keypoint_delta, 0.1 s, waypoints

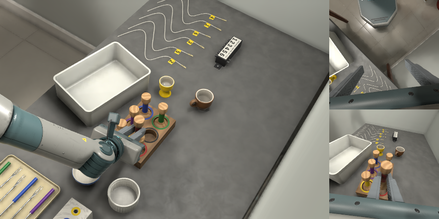R 19 1042 708, 37 59 72, 89 1 -46, 17. L -203 861 1310, 0 100 0, -38 0 92, 128. Camera 1182, 7 80 60, 100 -9 0

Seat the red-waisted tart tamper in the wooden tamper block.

R500535498518499493488499509 L500500500500500501500499501
